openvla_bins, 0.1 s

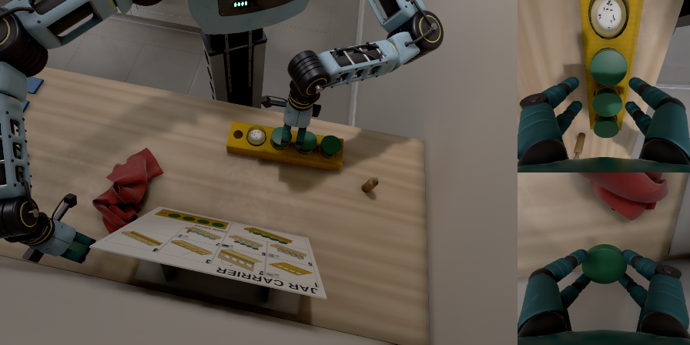R -435 175 677, -6 45 89, 94 32 -10, 41, tips 20 -28 130, 19 30 131, -19 28 131, -19 -27 131. L 91 -110 775, -4 39 92, 16 -91 39, 62, tips 19 39 131, 19 -39 131, -19 -39 131, -19 39 131. Base. Camera 1648, 4 -39 -92

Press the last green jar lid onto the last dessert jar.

136 117 125 128 123 118 60 128 128 128 128 128 128 128 128 128 128 128 128 143 135 124 128 128 128 143 128 128 128 128 128 128 128 128 128 128 128 128 128 128 128
